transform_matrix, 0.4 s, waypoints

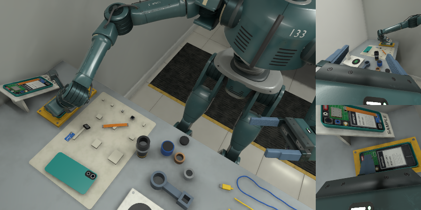R 536 -532 39, 0 -64 -76, -100 1 0, 0. L 402 103 277, 49 -87 -7, -83 -44 -36, 110. Base. Camera 808 -13 773, -54 -24 -81, -53 84 11
right matrix: -0.008 -1.000 -0.005 0.536 -0.765 0.009 -0.644 -0.532 0.645 -0.002 -0.765 0.039; gripper: 0.000
left matrix: -0.280 -0.825 0.490 0.402 -0.233 -0.437 -0.869 0.103 0.931 -0.358 -0.070 0.277; gripper: 0.110
base: 0.000 0.000 0.000

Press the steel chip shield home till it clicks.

right matrix: -0.004 -1.000 -0.009 0.535 -0.762 0.009 -0.648 -0.532 0.648 0.004 -0.762 0.025
